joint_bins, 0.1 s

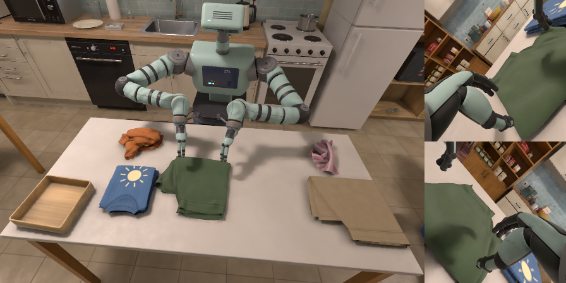R joints 79 59 -66 122 65 -91 105, 538 -111 916, 17 2 -98, 97 14 18, 53, tips 12 7 105, 18 72 105, 4 72 105. L joints 73 47 -57 119 66 -103 105, 535 72 917, 17 -3 -98, -98 14 -17, 54, tips 13 -7 104, 18 -73 106, 3 -73 106. Torso joints 188. Base. Camera 1175 86 1610, -71 -8 -70, -13 99 2

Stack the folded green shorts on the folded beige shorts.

125 126 125 128 127 127 131 170 128 128 128 128 128 128 128 128 128 125 125 125 127 128 126 131 171 128 128 128 128 128 128 128 128 128 128 128 128 128
